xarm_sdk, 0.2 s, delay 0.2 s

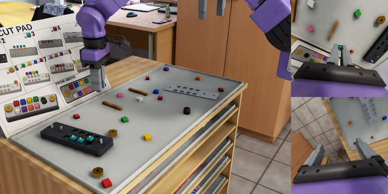R 501 -1 248, 0 0 -100, 0 100 0, 94. L 507 502 94, 0 -1 -100, -55 83 0, 12. Base. Camera -256 939 469, 70 -57 -43, -63 -77 -1
right.set_servo_cartesian([500.7, -0.8, 247.9, 179.9, -0.1, 180.0])
right.set_gripper_position(850)
left.set_servo_cartesian([506.8, 502.5, 93.9, -179.7, -0.2, -146.6])
left.set_gripper_position(111)
base.move(0.0, 0.0, 0.0)

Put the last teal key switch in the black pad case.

right.set_servo_cartesian([500.9, -0.7, 247.8, 180.0, -0.1, 180.0])
left.set_servo_cartesian([444.5, 605.8, 90.3, -180.0, 0.2, -152.7])
left.set_gripper_position(2)
